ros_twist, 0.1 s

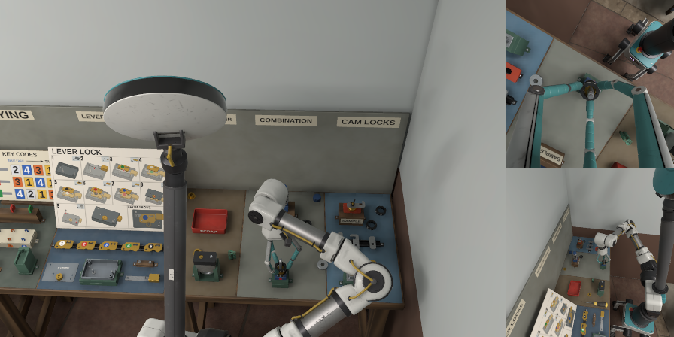R 492 -206 85, -17 -13 -98, -18 98 -10, 33, tips 0 -23 199, 20 11 199, -20 12 199. Base. Camera -489 -403 1668, 64 18 -74, 23 -97 -3

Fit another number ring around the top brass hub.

twist: {linear: {x: -0.011, y: -0.006, z: -0.006}, angular: {x: 0.04, y: -0.04, z: 0.00}}
gripper: {position: 0.018}
thumb: {thumb_x: 0.000, thumb_y: 0.000, thumb_z: 0.000}
index: {index_x: 0.000, index_y: 0.000, index_z: 0.000}
middle: {middle_x: 0.000, middle_y: 0.000, middle_z: 0.000}
cmd_vel: {linear: {x: 0.000, y: 0.000}, angular: {z: 0.00}}
